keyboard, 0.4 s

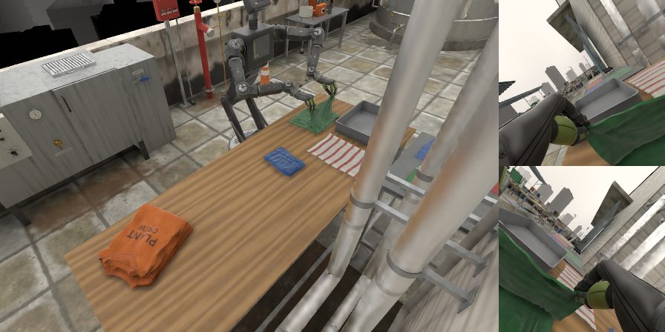R 374 964 1542, 38 83 -41, 67 -55 -50, 0, tips 13 40 126, 21 52 126, 5 52 126, -12 47 121, -28 49 109. L 537 960 1719, 39 82 -41, -65 56 51, 0, tips 14 -39 125, 22 -51 126, 4 -53 126, -12 -47 122, -28 -49 109. Base. Camera 1113, -3 68 73, 100 4 0

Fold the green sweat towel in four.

R> a26 f31 w22 L> a27 f30 w23
